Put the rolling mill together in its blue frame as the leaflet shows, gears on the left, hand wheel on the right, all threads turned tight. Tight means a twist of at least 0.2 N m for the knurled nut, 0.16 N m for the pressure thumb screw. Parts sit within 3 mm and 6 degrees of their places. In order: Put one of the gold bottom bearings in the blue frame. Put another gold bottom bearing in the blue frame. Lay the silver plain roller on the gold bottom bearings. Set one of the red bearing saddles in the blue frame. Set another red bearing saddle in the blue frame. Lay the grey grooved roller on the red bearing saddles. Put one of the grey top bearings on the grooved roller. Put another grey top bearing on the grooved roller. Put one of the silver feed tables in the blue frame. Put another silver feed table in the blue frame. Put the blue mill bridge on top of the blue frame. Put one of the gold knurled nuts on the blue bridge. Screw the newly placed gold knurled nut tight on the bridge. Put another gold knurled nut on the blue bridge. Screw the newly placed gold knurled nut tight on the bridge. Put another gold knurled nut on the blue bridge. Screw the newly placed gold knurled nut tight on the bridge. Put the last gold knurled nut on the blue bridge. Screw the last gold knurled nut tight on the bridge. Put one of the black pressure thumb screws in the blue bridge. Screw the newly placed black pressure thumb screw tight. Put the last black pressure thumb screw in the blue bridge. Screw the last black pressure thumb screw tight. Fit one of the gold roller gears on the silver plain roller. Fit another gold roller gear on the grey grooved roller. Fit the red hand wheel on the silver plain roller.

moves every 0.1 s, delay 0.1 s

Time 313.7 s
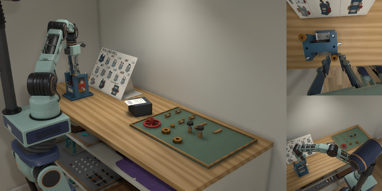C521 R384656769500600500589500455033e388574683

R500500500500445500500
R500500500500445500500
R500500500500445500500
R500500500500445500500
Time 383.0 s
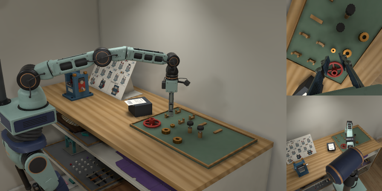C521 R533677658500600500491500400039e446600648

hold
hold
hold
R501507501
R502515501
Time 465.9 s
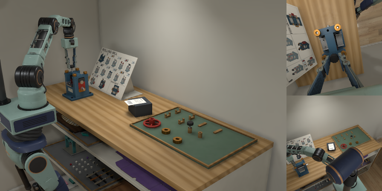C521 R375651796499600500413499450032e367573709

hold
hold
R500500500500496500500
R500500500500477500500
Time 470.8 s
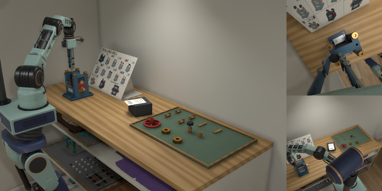C521 R375651796499600500530500405033e372573709

R500500500501463500500
hold
hold
hold
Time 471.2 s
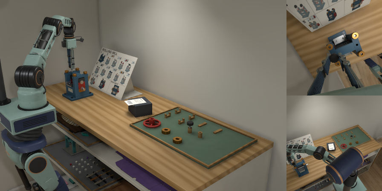C521 R375651796499600500551501414032e373573708

R500500500500518500500
R500500500500536500500
R500500500500543500500
R500500500500544500500
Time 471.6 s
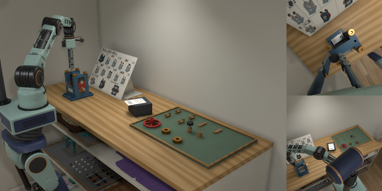C521 R375651796499600501520501402033e371573708

R501500500499544500500
R500500500499540500500
R500500500500526500500
hold
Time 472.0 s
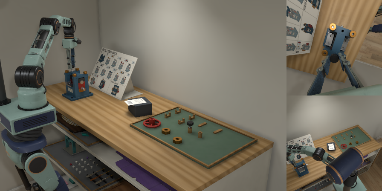C521 R375651796499600500461500408033e369573709

hold
hold
R500500500500501500512
hold
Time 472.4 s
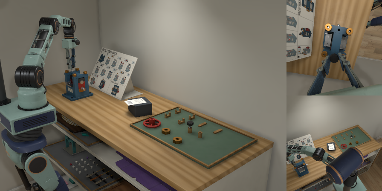C521 R375651796499600501458500409032e369573709

hold
hold
R500496500
R501488500500499500500
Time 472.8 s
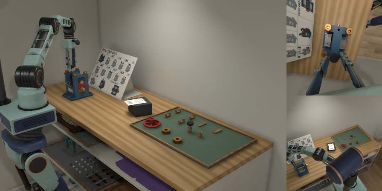C521 R375651796499600501457500410044e369572709

R504476497
R510463492500499499500
R521463482500498499500
R534476471500498498500
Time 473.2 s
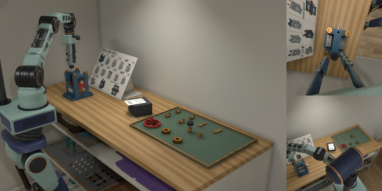C521 R378639794500600501459501409044e370566704

R543491463499498497500
R546501460499497497500
R546508460499497498500
R546509460499497498500
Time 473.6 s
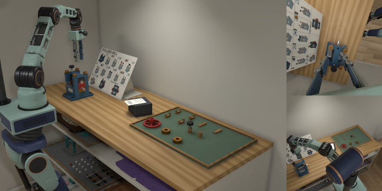C521 R397636777504600501463502407044e376553691

R546509460499498497500
R547508459499498497500e514486476
R547508460499497497500
R546509460499497497500
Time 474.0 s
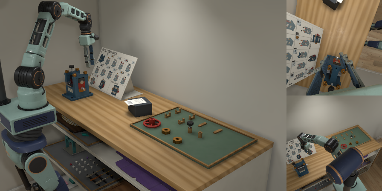C521 R415640762507600500466503406044e380548682

R545509460499497497500
R546508460499498497500
R547509460499498497500
R547509460499497497500
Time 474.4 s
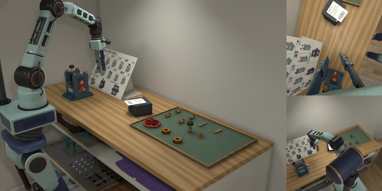C521 R438644742512599500470503405044e386544672

R546509460499497497500
R546509460499498497500
R546509460499498497500
R546509460499497497500
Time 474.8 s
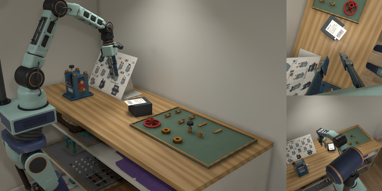C521 R458648724516599499475504403044e392544667

R546509460499497497500
R546509460499498497500
R545509461499498497500
R546509461499497497500
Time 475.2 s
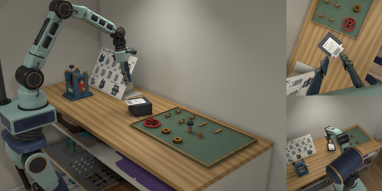C521 R479652707519598499479503402044e401546663

R547508460499497497503
R547509460499498497500
R545509461499498496500
R545509461499497496500
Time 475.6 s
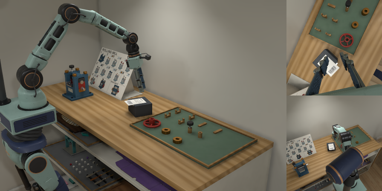C521 R497656691522597498482502402047e409550660

R546509460500497497500
R547509460500498497500
R546509460499498496500
R545509461499497496500e527524480
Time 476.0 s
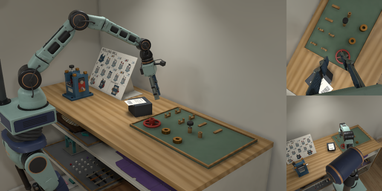C521 R520660672527596499487502401047e424560652

R546509461499497496500e528527479
R546509461499498497500e527531480
R542508465499498497500
R535507470499498497500
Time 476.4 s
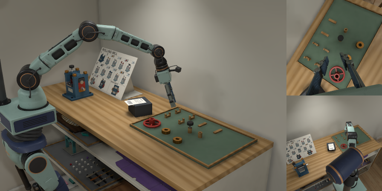C521 R540664655531595498491501400047e436575643

R527505478499498497500
R519504485
R512502490
R507501494500500498500
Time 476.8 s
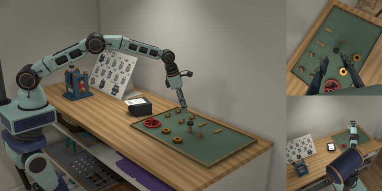C521 R550666645533594498493500400047e442584639

R504501497
hold
hold
hold
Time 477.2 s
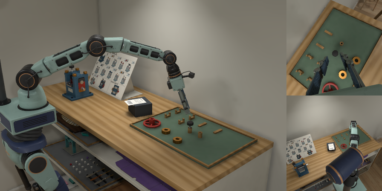C521 R552666644534594498493500400047e442584639

hold
hold
R502506500
R504514499
R507523498500499501500
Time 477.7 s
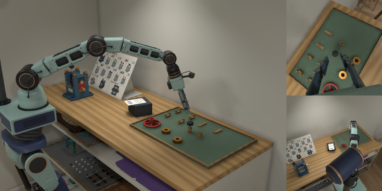C521 R552668644534594498493500400047e443587639

R508527498
R509528498
R508525499
R506519499
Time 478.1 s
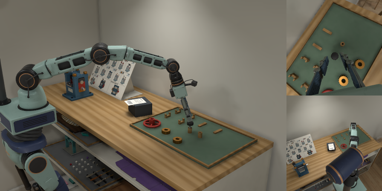C521 R555678643533594498494500400047e446596638

R505512500
R503506500
hold
R500500500
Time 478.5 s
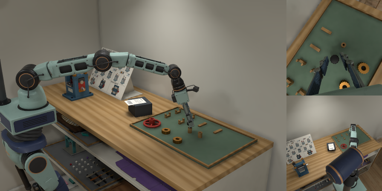C521 R557684643533594498494500400047e448603638

R500500500500500500476
R500500500
hold
hold
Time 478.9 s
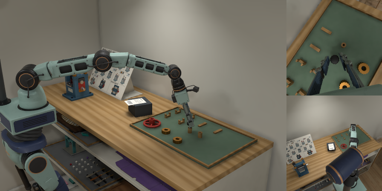C521 R557684643533594498494500400033e448603638

hold
hold
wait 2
R501492501
R502484502
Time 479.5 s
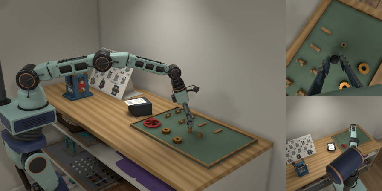C521 R557684643534594498494500400032e448603638

R502477502
R500474504500499499500
R488471513500497500500
R472473522500494501500
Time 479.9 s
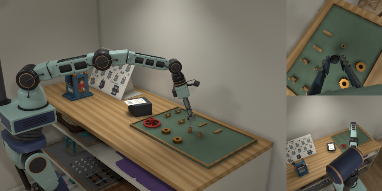C521 R557674645534594498495500400032e446595639

R459479531500491502500
R453486537500490503500
R450491539499489503500
R450491539499489503500
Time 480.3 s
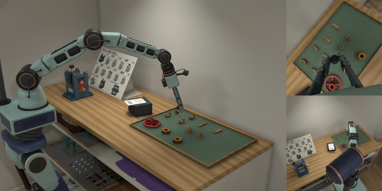C521 R539666659532595502508500400032e433570644

R450490539500489503500
R450490540500489503500
R450491539500489503500
R451491539500490502500
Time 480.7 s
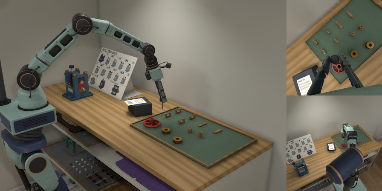C521 R517661676530595507525499403032e420556648

R451491539500490502500
R451490539500489502500
R452490539500489502500
R452491539500489502500
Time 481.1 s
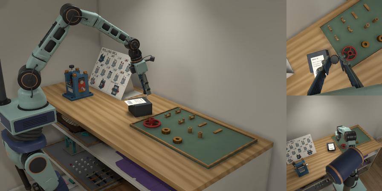C521 R496657693527596512541500409032e407547651

R452491540500489502500
R452490539500489501500
R451490539500489501500e480490502
R451490539501489501500
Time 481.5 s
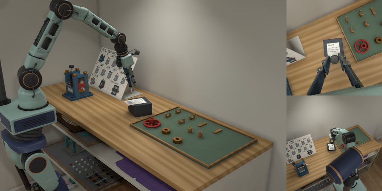C521 R477654709524596515553500415032e399542653

R451490539501489501500
R451490540501489501500
R451490540501489500500
R452490539501489500500
